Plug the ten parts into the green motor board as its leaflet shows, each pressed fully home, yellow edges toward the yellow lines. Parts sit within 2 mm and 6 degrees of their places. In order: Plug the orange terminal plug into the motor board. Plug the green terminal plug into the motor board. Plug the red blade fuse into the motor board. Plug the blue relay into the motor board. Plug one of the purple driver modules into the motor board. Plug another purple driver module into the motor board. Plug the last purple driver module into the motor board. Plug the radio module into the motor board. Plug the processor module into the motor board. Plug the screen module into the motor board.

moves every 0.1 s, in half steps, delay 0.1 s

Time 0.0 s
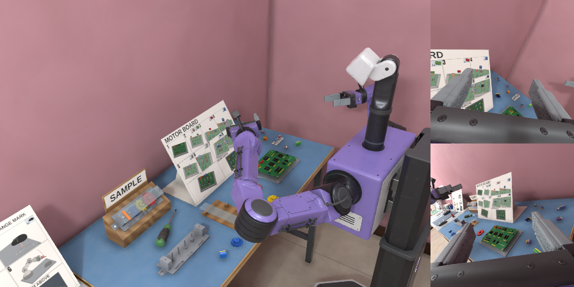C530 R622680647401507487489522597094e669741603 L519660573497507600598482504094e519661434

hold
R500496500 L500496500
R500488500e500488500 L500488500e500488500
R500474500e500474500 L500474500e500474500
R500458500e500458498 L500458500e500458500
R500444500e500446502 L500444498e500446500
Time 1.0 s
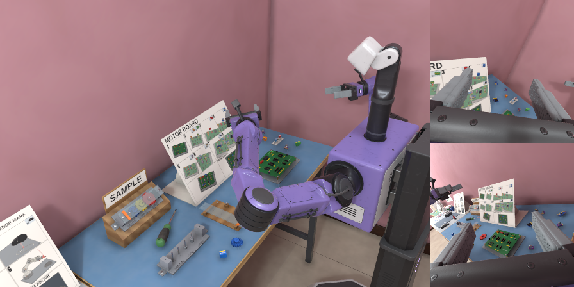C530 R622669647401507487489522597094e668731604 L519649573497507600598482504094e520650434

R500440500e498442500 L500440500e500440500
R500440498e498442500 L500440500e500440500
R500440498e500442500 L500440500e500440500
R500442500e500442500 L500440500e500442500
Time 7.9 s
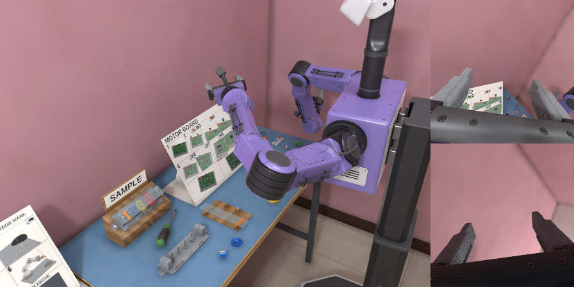C530 R613681693514441579427440468094e584637622 L501617558480507598596482521094e526617422

R404696415449470634500
R388670405455480636500
R375642400459492639500e526502527
R363614397463502637500
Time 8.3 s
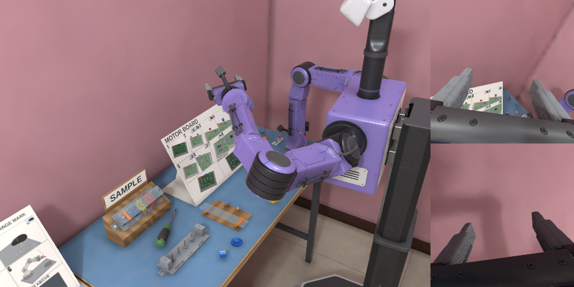C530 R598712680529481594491402483094e587638626 L501617558480507598596482521094e526617422

R357588398465510633500
R498500502500500500500
hold
hold
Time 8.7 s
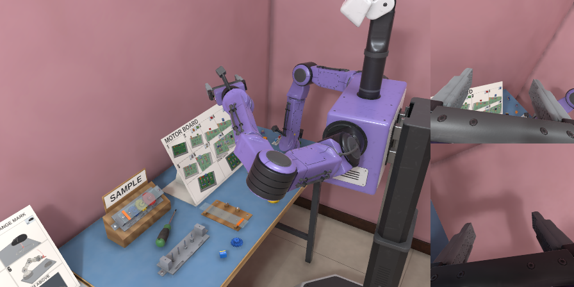C530 R593717676532492595511401488094e589638628 L501617558480507598596482521094e526617422

R504502500
hold
R502498500
R504480500 L500500502
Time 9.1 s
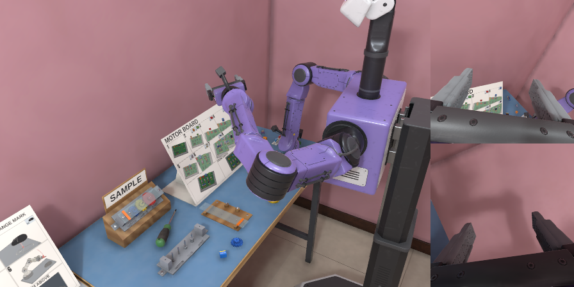C530 R593717676532492594512401488094e589639628 L501617558480507598596482521094e526617422

R502458500500500500500
R496444502499504510500
R486442499500510520496
R476458498499516530500
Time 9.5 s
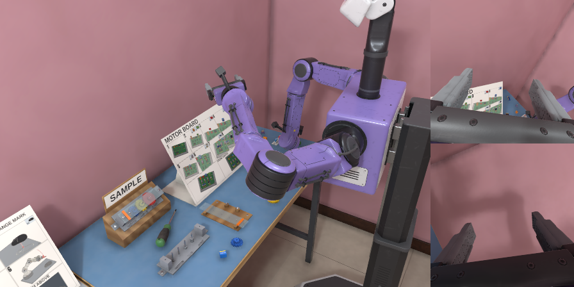C530 R593711676533493594514402488093e590634628 L501617558480507598596482521094e526617422

R464476497498520538491
R460490496498524542500
R456496496498524544491 L500500500
R456500496498524546500
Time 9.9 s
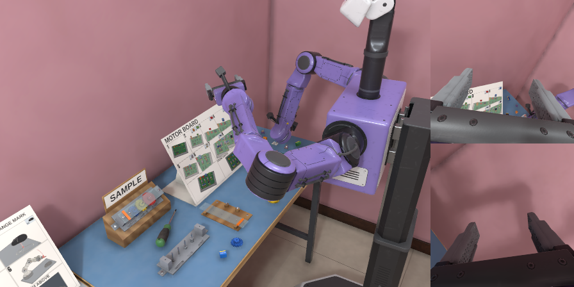C530 R588707675543502590531406487072e593628630 L501617558480507598596482521094e526617422

R456502496498524546491
R456504496498524546500
R454506496498524546491
R454506496498524546500
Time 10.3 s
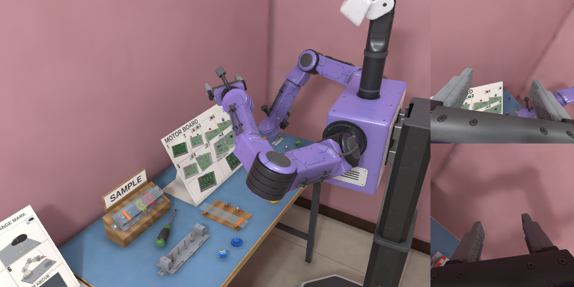C530 R581708675553515584552416482054e595628633 L501617558480507598596482521094e526617422

R454508496498524546490
R454508496498524546500
R452510495498524546491 L500500500
R452512495498524546500
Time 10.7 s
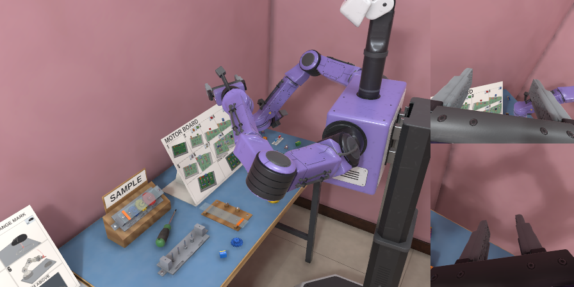C530 R574709674558529576568431475035e597630634 L501617558480507598596482521094e526617422

R452514495498524546500
R452518495498524546500
R454522496498524546500
R454528496498522546500
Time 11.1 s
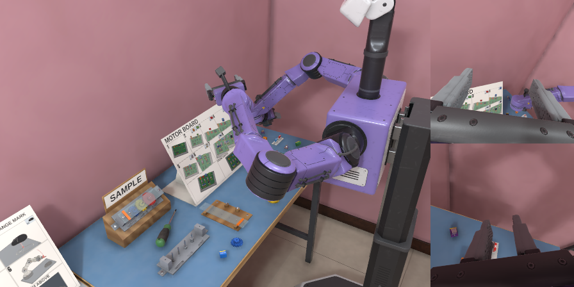C530 R566711673558544568579449466035e598633636 L501617558480507598596482521094e526617422

R458532494496522544500
R460538496496524546500
R464542497498524546500
R470546495498524546500
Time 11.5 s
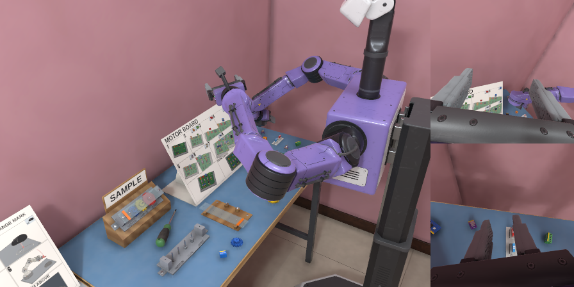C530 R560716672554559560584468456035e600637637 L501617558480507598596482521094e526617422

R474548496498524546500
R480550496498524546500
R484552497498524546500
R490548499499518536500
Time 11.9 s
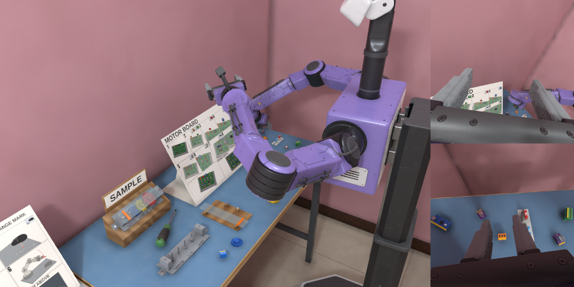C530 R556724672545572553583488445035e603643638 L501617558480507598596482521094e526617422

R494544499498512526500
R498530500499506514500
hold
hold
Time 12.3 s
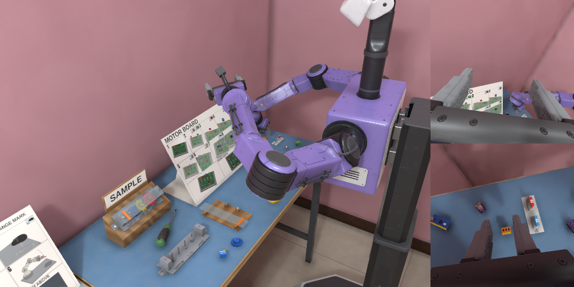C530 R555730672539578549580499440035e607647640 L501617558480507598596482521094e526617422

hold
hold
R502520500500500500497
R506538499
R506544499502500502497
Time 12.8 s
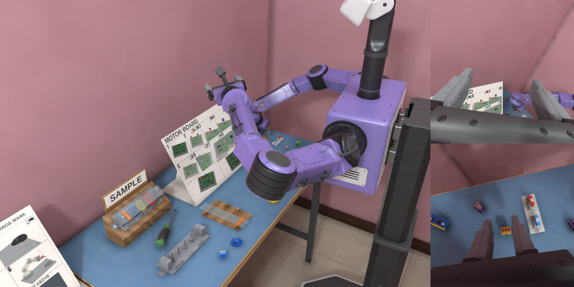C530 R555732672538578549580499439032e607648640 L501617558480507598596482521094e526617422

R504536498
R502520500500498502497
hold
R500504500500500500497
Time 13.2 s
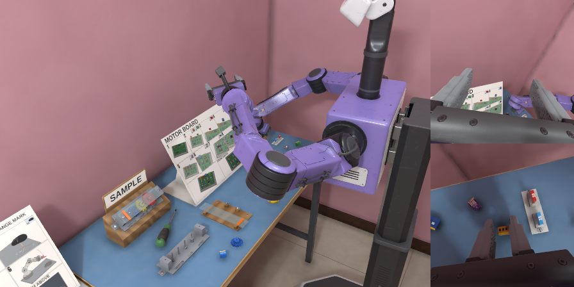C530 R556737672537578550580500440026e607651639 L501617558480507598596482521094e526617422

hold
R500500500500500500497
hold
R500500500500500500497
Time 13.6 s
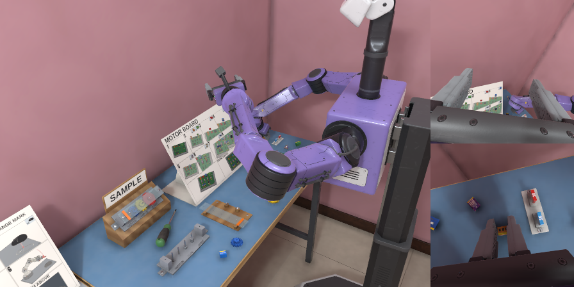C530 R556738672538578550580500440020e606651639 L501617558480507598596482521094e526617422

hold
R500500500500500500497
hold
hold
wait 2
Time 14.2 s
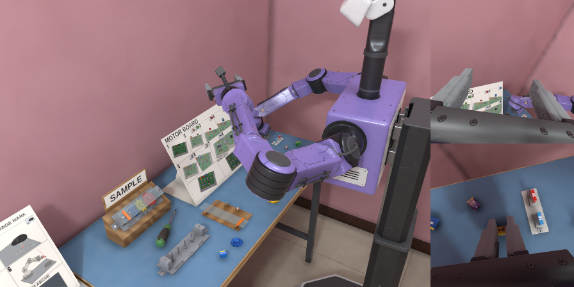C530 R556738672537578550580500440017e607651639 L501617558480507598596482521094e526617422

R500478500500494500492
R498458496500486500492
R493442485500474500492
R491438471500462500500
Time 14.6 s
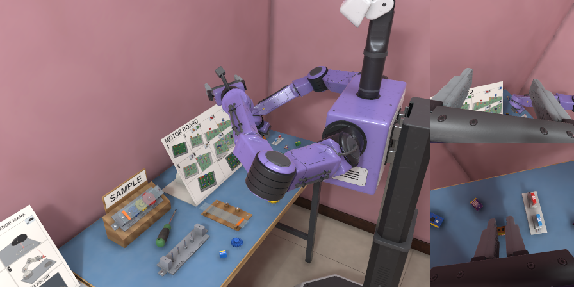C530 R555734671535578551582500443016e608649640 L501617558480507598596482521094e526617422

R484446454500454498500
R481454442500450498500
R478468432500450498500
R477476427500450500500
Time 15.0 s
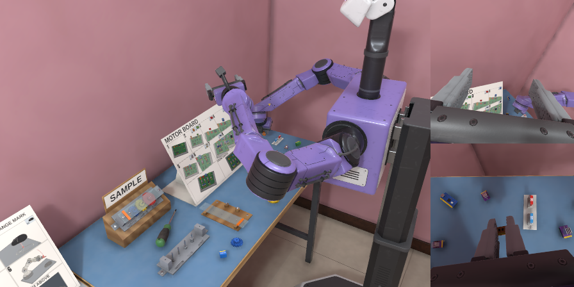C530 R552725663520578559595500467016e613641643 L501617558480507598596482521094e526617422

R477482424500450500500
R477486422500448500500
R475490419500448500500
R475494419500448500500
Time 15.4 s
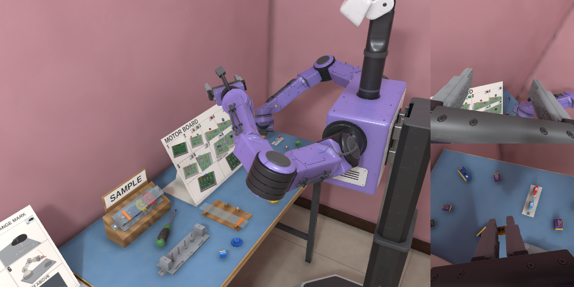C530 R549723653506578562600500491016e614639644 L501617558480507598596482521094e526617422

R475496419500448500500
R476500417500448500500
R476500417500448500500
R476500417500448500500
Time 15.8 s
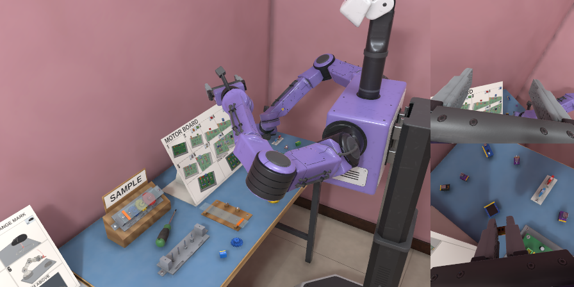C530 R545722640488578561598500519016e614638644 L501617558480507598596482521094e526617422

R476500415500448500500e494504497
R476502415500448500500
R476502415498448500500
R478504416498448500500
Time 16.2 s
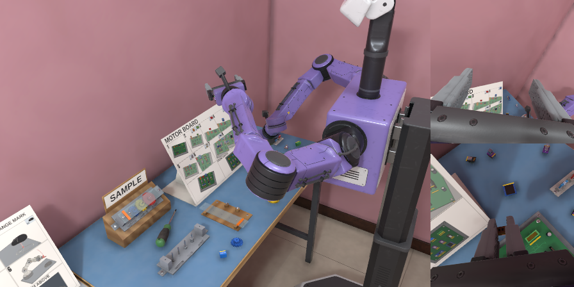C530 R541722627472578556589499545016e613638643 L501617558480507598596482521094e526617422

R478504414498448500500
R478506414500448500500
R478510416500450500500
R481514422500452500500
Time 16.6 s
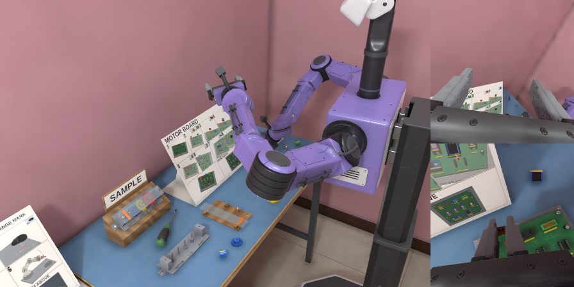C530 R537723612457578544571499571016e610638642 L501617558480507598596482521094e526617422

R486520440500462500500
R491526463
R498522482498488500500
R499514494
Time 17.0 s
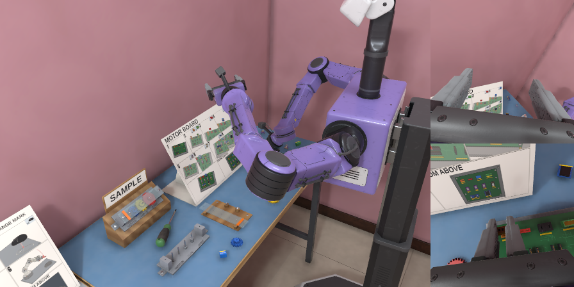C530 R535726605450578537559499581016e608640641 L501617558480507598596482521094e526617422

hold
hold
hold
R504506500
R508512501500500502500
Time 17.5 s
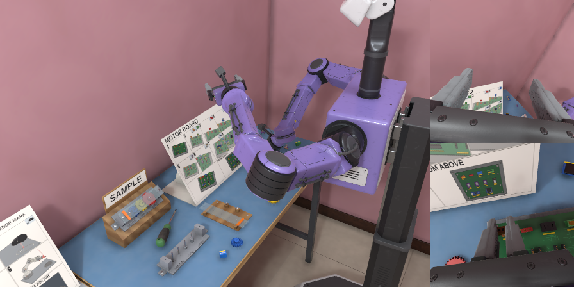C530 R535728604450579536558500582016e608641641 L501617558480507598596482521094e526617422

R510512503
hold
hold
hold
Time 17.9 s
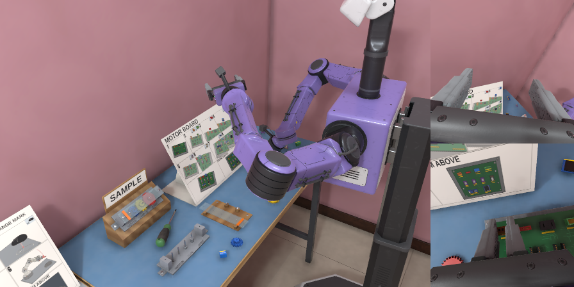C530 R536729605449578536558500582016e608642641 L501617558480507598596482521094e526617422

hold
R500506500
R500512500
R500516500
R500518500
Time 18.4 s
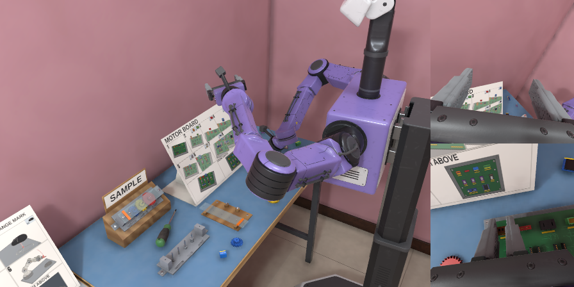C530 R536730605449578536558500582016e608642641 L501617558480507598596482521094e526617422

R500520500
R500520498
R500518498
R502518500500500498500
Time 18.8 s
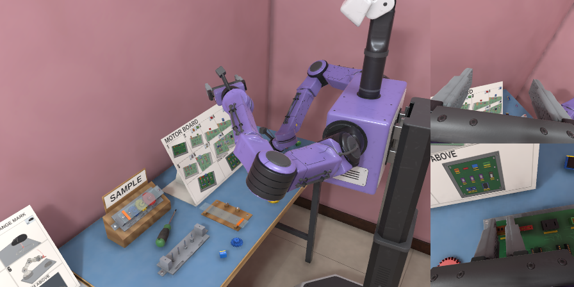C530 R536732604448578536558500582016e607644640 L501617558480507598596483521094e526617422

hold
hold
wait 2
R502494504
R496472498
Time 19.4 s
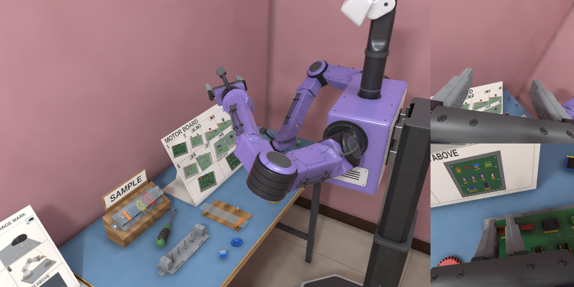C530 R536732604448577537557499582016e607643640 L502617558480507598596483521094e526617422

R471460471
R442456438
R424482414
R420510408
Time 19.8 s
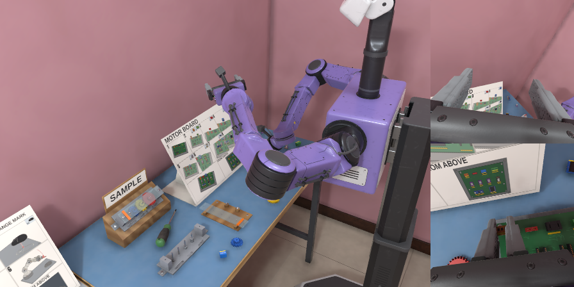C530 R533728602449578536558500582016e604641639 L501617559480507598596483521094e526617422

R435540426
R455558450
R476560474
R491550487
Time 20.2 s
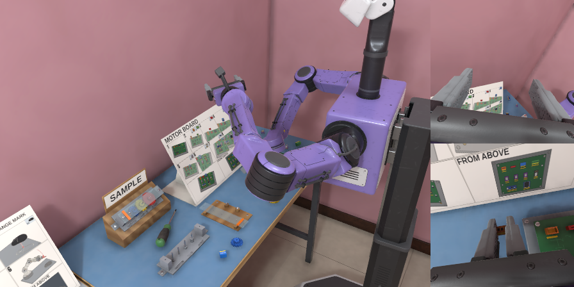C530 R522731589450578537558499582016e591646629 L501617558480507598596482521094e526617422

R498532496
R500518498
hold
hold
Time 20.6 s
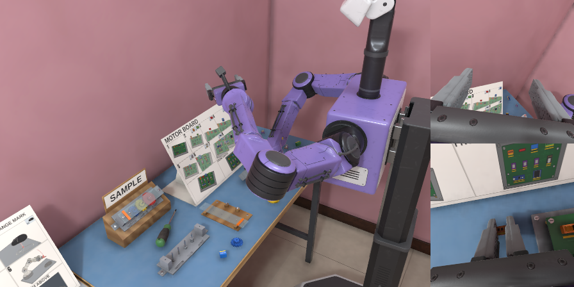C530 R520737588449578536558500582016e589650626 L501617558480507598596482521094e526617422

hold
hold
R500502500
R500508500
R500512500
